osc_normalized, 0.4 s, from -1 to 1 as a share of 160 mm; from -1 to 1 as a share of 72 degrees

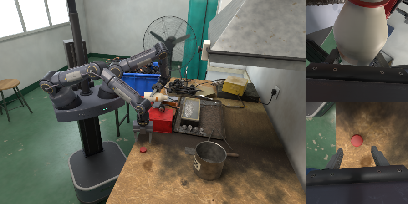R 531 163 840, 0 0 -100, 52 85 0, 69. L 148 443 851, 35 -81 -46, 52 -24 82, 70. Camera 1280 -247 1592, -73 46 -51, 52 85 2

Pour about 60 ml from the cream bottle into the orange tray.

[0.000, 0.000, 0.000, 0.000, 0.000, 0.000, -0.25, 0.000, 0.000, 0.000, 0.000, 0.000, 0.000, -0.09]
